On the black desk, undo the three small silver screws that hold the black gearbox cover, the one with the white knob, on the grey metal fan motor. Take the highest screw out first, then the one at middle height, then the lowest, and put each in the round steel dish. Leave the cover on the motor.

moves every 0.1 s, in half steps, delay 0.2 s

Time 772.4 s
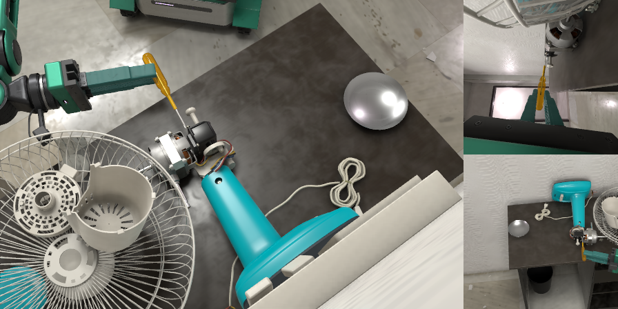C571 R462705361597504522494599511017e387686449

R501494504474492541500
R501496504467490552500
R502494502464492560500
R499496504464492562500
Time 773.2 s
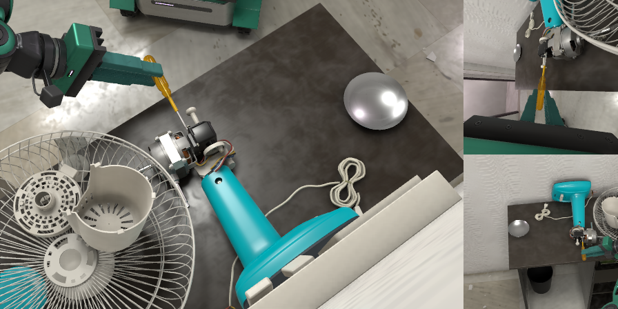C571 R462706360569570515435570471017e400632453

R500498502464490560500e637396530
R500498502464490560500
R499498504466490560500
R501498504466490560500
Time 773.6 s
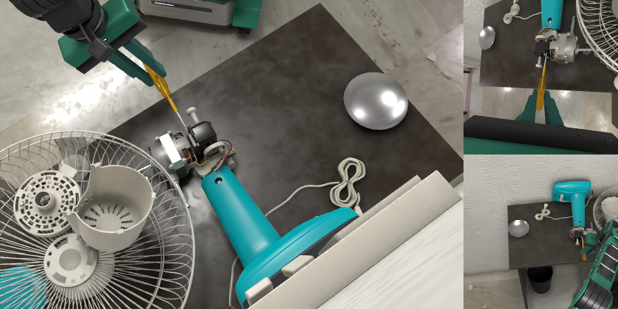C571 R462706360537593499417533455017e420608461

R501500504464492560500
R499500504464492560500
R499502504466490562500
R501502504466492562500
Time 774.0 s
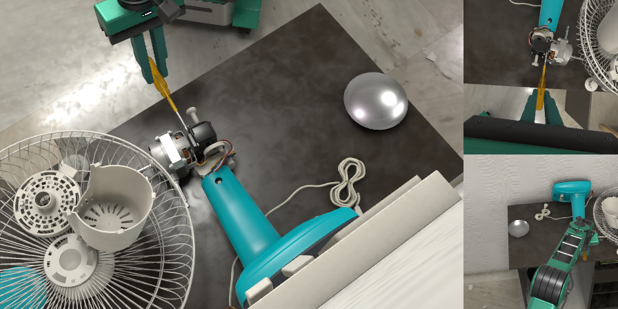C571 R461706360498597475416485448017e450593473

R501504504466492562500
R499504504465492564500
R499504504463492564500
R501504504463492564500
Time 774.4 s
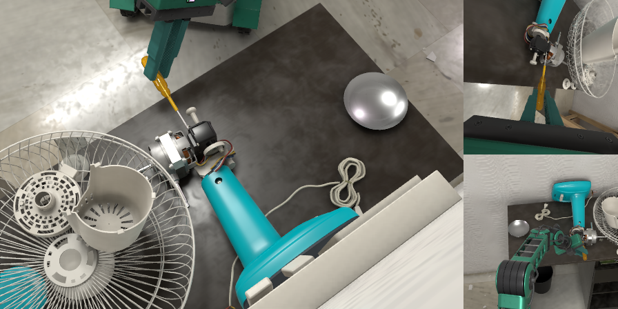C571 R461705360458574448440434455017e482596482

R501504504465492564500
R501504504466492562500e614652463
R501504504469494554500e592650464
R501504504476496541500
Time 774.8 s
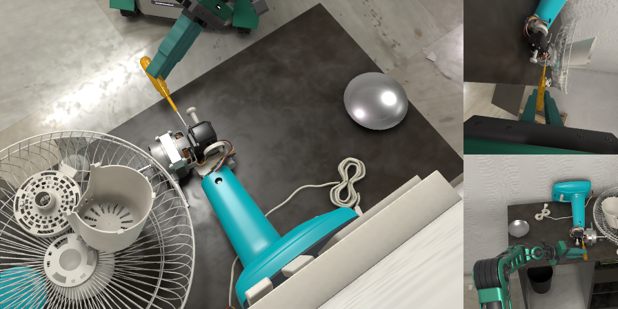C571 R461705360438534430478406474017e506616481

R501504504487498524500
hold
hold
hold
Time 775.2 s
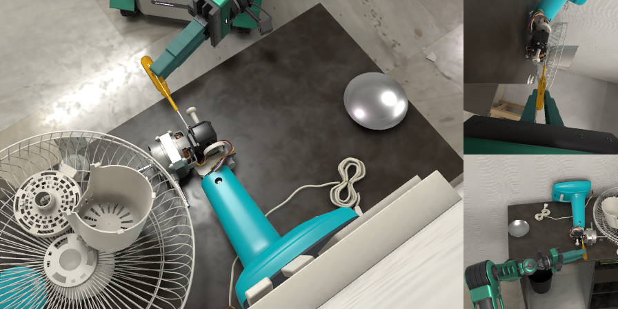C571 R461705360435508425502401488017e515630479

R499500504
R499496506500500500500
R494494511500500502500
R492492515502500502500
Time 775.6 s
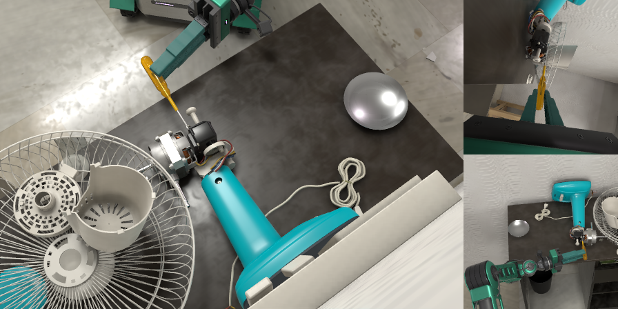C571 R461705360435507425503401489017e515631479

R494494511
R499496506
hold
hold
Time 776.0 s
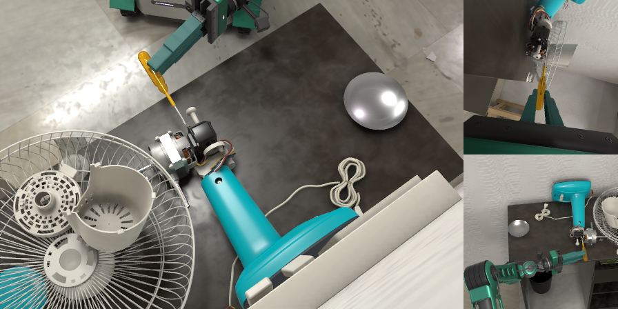C571 R460704362435507425504401488017e515629480

R503502504508504487500
R505508507518508472500
R503504506526510453500
R501502504534510440500
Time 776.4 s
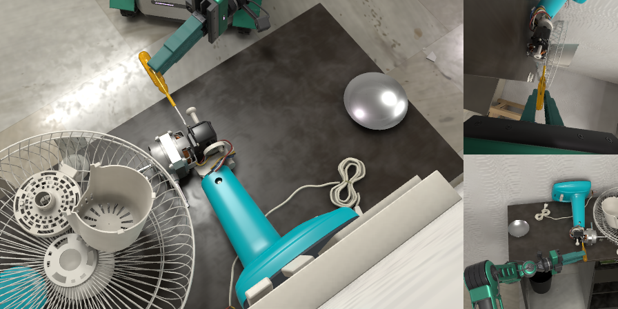C571 R460705362434511426500401486017e514627480

R501498504539508433500
R504500503539508433500
R502498502539508431500
R504498503539508431500
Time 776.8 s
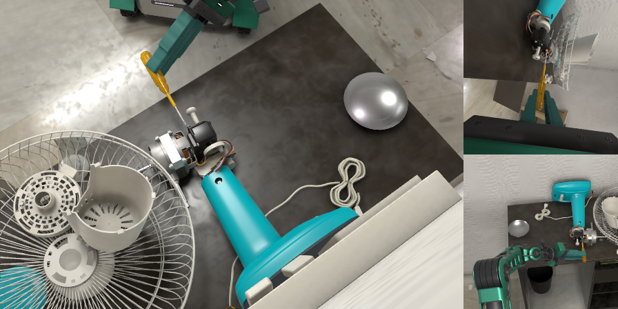C571 R461706363441551437462414466017e494604482

R501496504537508432500
R502498502537508432500
R502500502537508434500
R499498504536508438500
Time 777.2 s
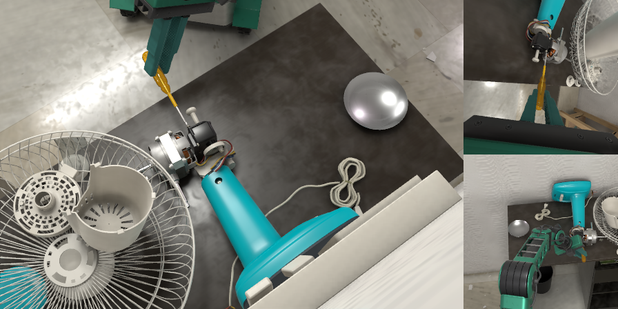C571 R461706363472587460426454451017e467591480

R499498504534508440500
R499500504534508438500
R500502502534510438500
R500502502535510436500
